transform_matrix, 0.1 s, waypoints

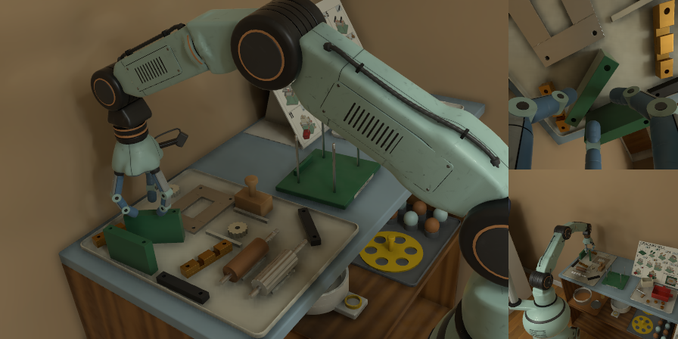R 589 -207 97, -1 0 -100, -19 98 0, 43, tips 0 -30 147, 26 15 147, -26 15 146. Base. Camera 113 622 713, 25 -82 -52, -97 -24 -9
matrix: -0.981 -0.194 -0.010 0.589 -0.194 0.981 0.000 -0.207 0.009 0.002 -1.000 0.097; gripper: 0.043; thumb: 0.000 -0.030 0.147; index: 0.026 0.015 0.147; middle: -0.026 0.015 0.146
base: 0.000 0.000 0.000

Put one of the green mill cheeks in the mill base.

matrix: -0.982 -0.189 -0.006 0.589 -0.189 0.982 -0.006 -0.208 0.007 -0.004 -1.000 0.077; gripper: 0.042; index: 0.026 0.014 0.147; middle: -0.026 0.014 0.147
base: -0.001 0.000 0.000
